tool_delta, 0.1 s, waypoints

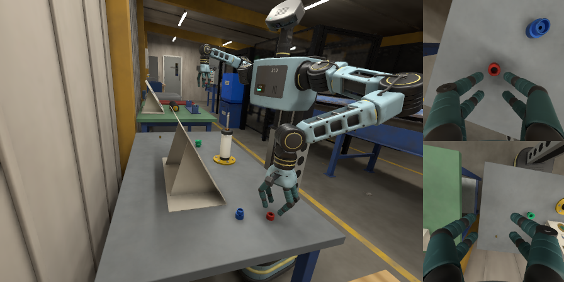R -52 49 1360, 0 100 0, 43 0 -90, 56, tips 18 -36 131, 19 36 131, -19 36 131, -19 -36 131. L 224 361 501, 0 100 0, -72 0 70, 32, tips 19 24 131, 19 -24 131, -19 -24 131, -19 24 131. Base. Camera 401, 2 31 95, 100 -6 0

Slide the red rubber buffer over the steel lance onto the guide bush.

R500500500500500500501t500500500i500500500m500500500r500500500 L501500520500500500501t500501499i500500500m500501499r500500500 B500500500
